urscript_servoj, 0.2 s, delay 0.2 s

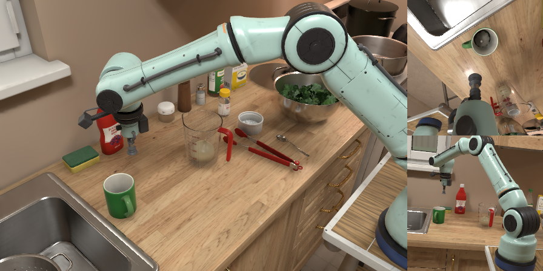R joints 58 43 7 72 -5 65 -36, 593 -641 206, 0 0 -100, -26 -97 0, 40. Camera 1001 -50 746, -61 -55 -57, -67 74 1
servoj([1.0206, 0.7515, 0.1269, 1.2605, -0.0955, 1.1303, -0.6228])
rq_move(0)

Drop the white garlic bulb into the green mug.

servoj([1.0137, 0.6221, 0.1138, 1.4116, -0.0725, 1.1112, -0.6244])
